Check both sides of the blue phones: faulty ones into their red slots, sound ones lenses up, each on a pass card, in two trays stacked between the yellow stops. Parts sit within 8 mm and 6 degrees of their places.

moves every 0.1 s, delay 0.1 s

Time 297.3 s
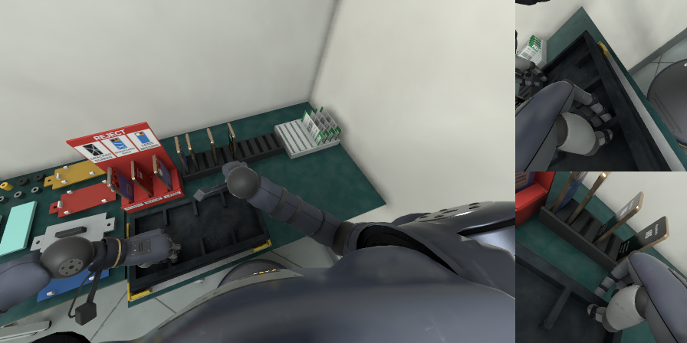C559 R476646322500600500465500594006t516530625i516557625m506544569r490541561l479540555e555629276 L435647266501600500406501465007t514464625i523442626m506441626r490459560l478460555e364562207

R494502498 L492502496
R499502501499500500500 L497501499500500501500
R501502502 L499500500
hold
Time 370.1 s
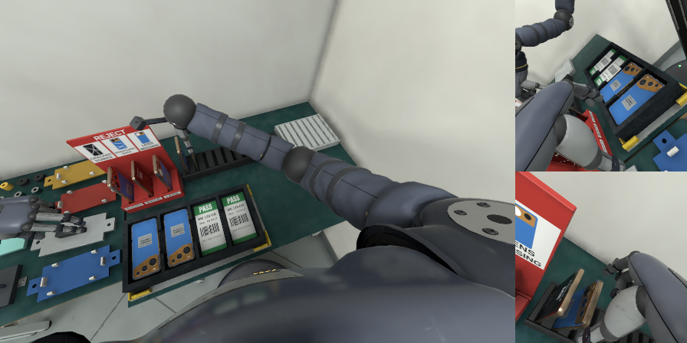C559 R440627356494600498465500594061t515495624i515598625m506544574r490540566l478539560e527601313 L381616277516598506403517482090t515506624i524400625m506401625r490460566l478461560e364552200

R499514499t500505500
R500506500t500505500i500495500
Rt500505500i500495500
Rt500505500i500495500
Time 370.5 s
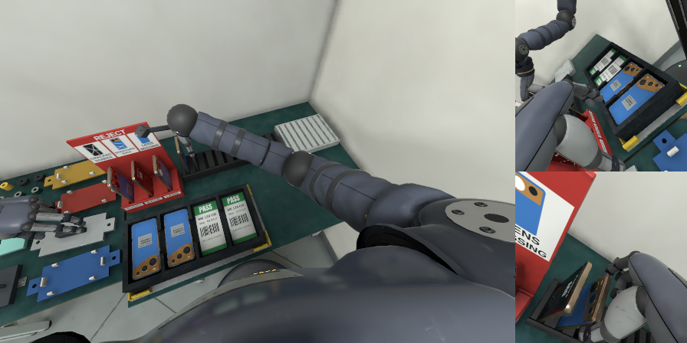C559 R440630356494600498466500594051t515502624i515591625m506544574r490540566l478539560e527602312 L381616277517598506403517482090t515506624i524400625m506401625r490460566l478461560e364552200

R500500500
Rt500512501i501488501m500500498r500500498l501500498
Rt500521500i501480500m500500497r500500497
Rt501523500i502477500m500500497l501501497
Rt501523499i501476499m500500497r500500497
Rt501523499m500500497r500500497l501500497
R501497500m500500497r500500497l500500498
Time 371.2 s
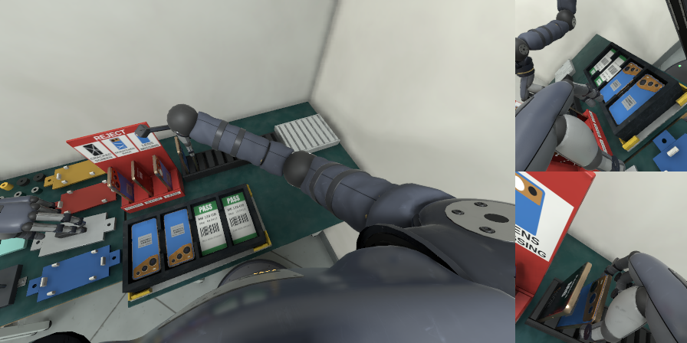C559 R440630356494600498466500594049t515503625i515590626m506544570r490540563l479540556e527602312 L381616277516598506403517482090t515506624i524400625m506401625r490460566l478461560e364552200

R501492500m500500497r500500497l500500498
R501482501m500500497r500500497l500500498
R502474500
R504468494m500500497r500501497l500501498
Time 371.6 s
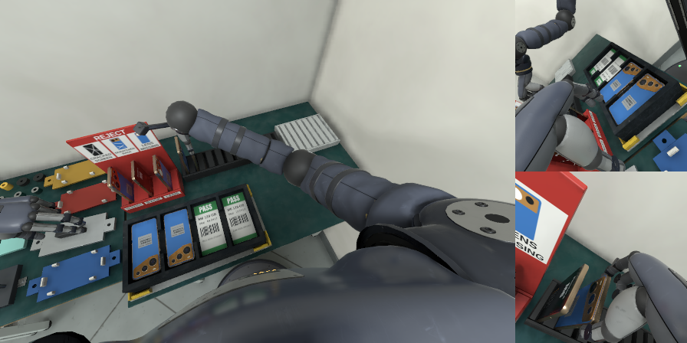C559 R440625356494600498466500594049t515503625i515590626m506544566r490540559l479540554e526600314 L381616277517598506403517482090t515506624i524400625m506401625r490460566l478461560e364552200

R507467486e503492507
R511472474
R515478463500499500500m500501498r499501499l500501499e512501504
R517484454499495500500e520496510
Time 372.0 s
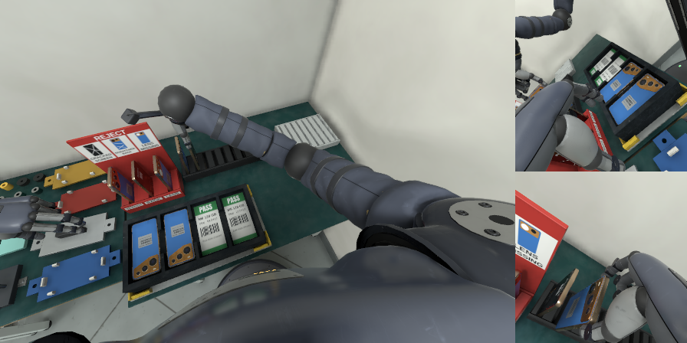C559 R444613348494600498465499594049t515503625i515590625m506544564r490541557l478541552e529599315 L381617277517598506403517482090t515506624i524400625m506401625r490460566l478461560e364552200

R518488450500490500500e526488517
R517493452500482500500r500502499e529485518
R515498457499476499500e529484516
R512499460499472499500e527489511
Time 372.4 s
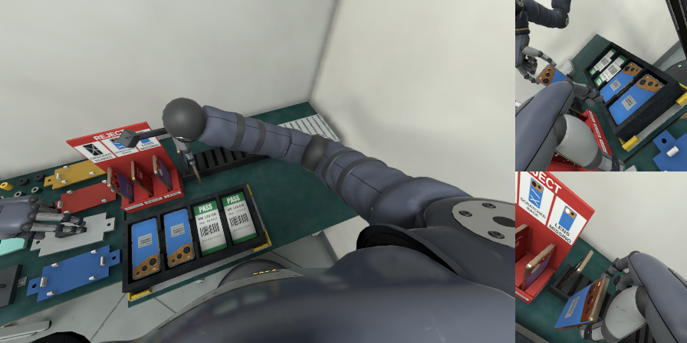C559 R451608328494600498448498585049t515503625i515590625m506545563r490542556l478541551e541593323 L381616277517598506403517482090t515506624i524400625m506401625r490460566l478461560e364552200

R511500461499469499500
R511500461499468499500
R511500461499469500500
R511500462500469500500
